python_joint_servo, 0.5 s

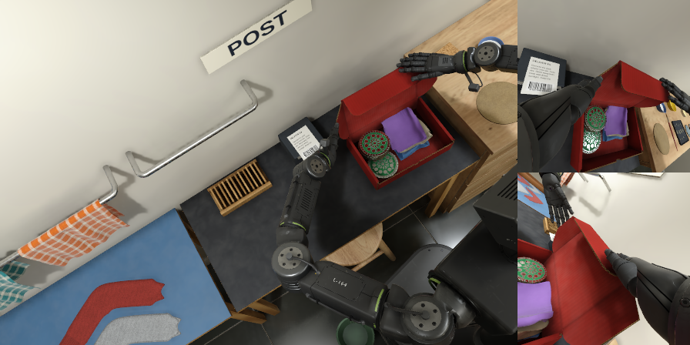R joints 37 79 -62 95 144 -18 -73, 522 -360 200, 33 23 -91, 76 51 41, 26, tips 47 87 63, 22 122 80, 4 129 85, -14 122 82, -33 103 72. L joints 75 26 -100 79 131 -28 44, 525 -68 224, -46 -84 -29, -80 25 54, 26, tips 47 -87 62, 23 -123 78, 4 -130 85, -15 -122 81, -33 -104 71. Torso joints 820. Base. Camera 138 340 1502, 38 -10 -92, -67 -72 -19
right.servo_j([0.648, 1.375, -1.076, 1.653, 2.511, -0.312, -1.280])
right.gripper.move(0.026)
right.move_thumb(0.047, 0.087, 0.063)
right.move_index(0.022, 0.122, 0.080)
right.move_middle(0.004, 0.129, 0.085)
right.move_ring(-0.014, 0.122, 0.082)
right.move_little(-0.033, 0.103, 0.072)
left.servo_j([1.305, 0.460, -1.752, 1.385, 2.289, -0.481, 0.771])
left.gripper.move(0.026)
left.move_thumb(0.047, -0.087, 0.062)
left.move_index(0.023, -0.123, 0.078)
left.move_middle(0.004, -0.130, 0.085)
left.move_ring(-0.015, -0.122, 0.081)
left.move_little(-0.033, -0.104, 0.071)
torso.move(0.820)
base.move(0.000, 0.000, 0.000)

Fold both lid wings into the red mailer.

right.servo_j([0.693, 1.366, -1.132, 1.639, 2.428, -0.325, -1.209])
right.gripper.move(0.011)
right.move_index(0.023, 0.096, 0.099)
right.move_ring(-0.014, 0.121, 0.082)
left.servo_j([1.347, 0.454, -1.831, 1.458, 2.249, -0.369, 0.885])
left.gripper.move(0.025)
left.move_index(0.023, -0.121, 0.081)
left.move_middle(0.003, -0.129, 0.086)
left.move_little(-0.033, -0.103, 0.072)
